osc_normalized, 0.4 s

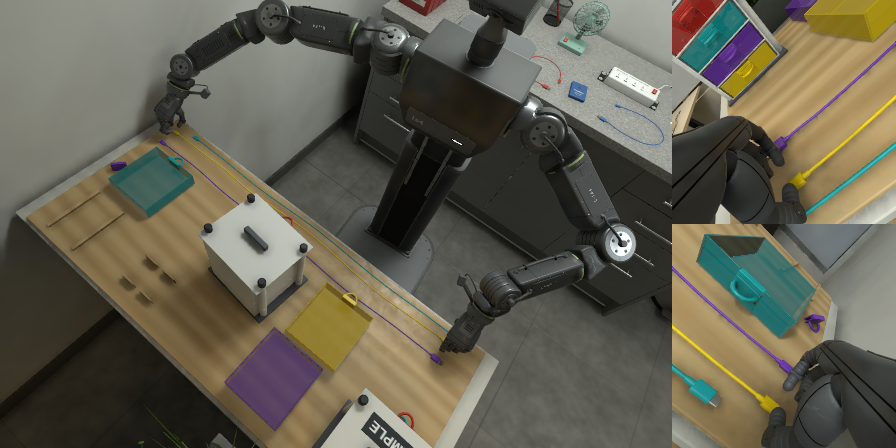R 401 -699 24, -1 0 -100, 100 -9 -1, 10, tips 14 23 90, 15 56 91, 5 36 62, -8 34 56, -18 33 50. L 495 293 25, 0 0 -100, -100 8 0, 11, tips 14 -23 90, 15 -56 91, 5 -36 62, -8 -34 56, -18 -33 50. Base. Camera 945 84 1010, -49 -17 -85, -53 83 14

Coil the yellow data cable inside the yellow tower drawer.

[-0.002, 0.003, -0.005, 0.000, 0.000, 0.000, 0.72, 0.000, 0.000, 0.000, 0.000, 0.000, 0.000, 0.000, 0.000, 0.000, 0.000, 0.000, 0.000, 0.000, 0.000, 0.000, -0.002, -0.004, -0.007, 0.000, 0.000, 0.000, 0.71, 0.000, 0.000, 0.000, 0.000, 0.000, 0.000, 0.000, 0.000, 0.000, 0.000, 0.000, 0.000, 0.000, 0.000, 0.000, 0.000, 0.000, 0.000]
